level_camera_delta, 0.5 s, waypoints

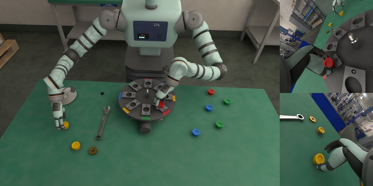R -378 778 585, 0 100 0, 11 0 -99, 51, tips 12 7 104, 18 71 105, 3 71 105. L 94 712 643, 0 100 0, 69 0 72, 28, tips 12 -18 104, 18 -59 105, 3 -59 105. Base. Camera 822, 0 70 71, 100 1 0

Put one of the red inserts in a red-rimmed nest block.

R500500500500500500501t500499500i500500500m500500500 L500502499500500500486t500498500i500502500m500501500 B500500500
